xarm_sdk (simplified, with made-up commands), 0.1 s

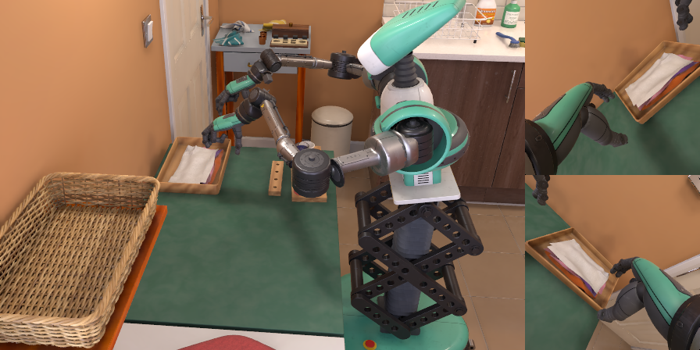R 598 -222 964, 13 0 -99, 97 20 13, 80, tips 15 -1 124, 24 94 125, 6 94 125, -10 41 66, -22 39 59. L 597 31 963, 13 0 -99, -97 19 -13, 79, tips 15 0 124, 24 -94 125, 6 -94 125, -10 -40 66, -21 -39 60. Base. Camera 333 1536 1782, 8 -85 -52, -100 -10 1
right.set_servo_cartesian([598.4, -222.5, 964.3, 172.7, 1.7, 101.7])
right.set_gripper_position(705)
right.move_thumb(14.8, -0.6, 124.2)
right.move_index(24.2, 93.9, 125.2)
right.move_middle(6.4, 94.0, 125.3)
right.move_ring(-10.1, 40.7, 65.7)
right.move_little(-21.5, 39.2, 59.2)
left.set_servo_cartesian([596.7, 30.8, 962.8, -172.4, 1.2, -100.8])
left.set_gripper_position(702)
left.move_thumb(15.1, 0.3, 124.4)
left.move_index(23.7, -93.9, 125.3)
left.move_middle(6.4, -94.0, 125.3)
left.move_ring(-9.9, -40.3, 66.1)
left.move_little(-21.5, -39.2, 59.5)
base.move(0.0, 0.0, 0.0)

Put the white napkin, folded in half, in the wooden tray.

right.set_servo_cartesian([567.1, -222.5, 976.9, 172.5, 1.7, 101.5])
right.set_gripper_position(704)
right.move_thumb(14.9, -0.2, 124.2)
right.move_index(24.2, 94.1, 125.1)
right.move_middle(6.3, 94.3, 125.3)
right.move_ring(-10.1, 40.7, 65.8)
right.move_little(-20.9, 39.6, 58.4)
left.set_servo_cartesian([565.7, 50.7, 975.6, -172.3, 1.3, -100.8])
left.set_gripper_position(705)
left.move_thumb(15.2, 0.4, 124.4)
left.move_index(23.7, -94.4, 125.2)
left.move_middle(6.3, -93.9, 125.3)
left.move_ring(-9.9, -40.7, 65.4)
left.move_little(-20.8, -39.2, 59.0)
base.move(0.0, -0.2, 0.0)
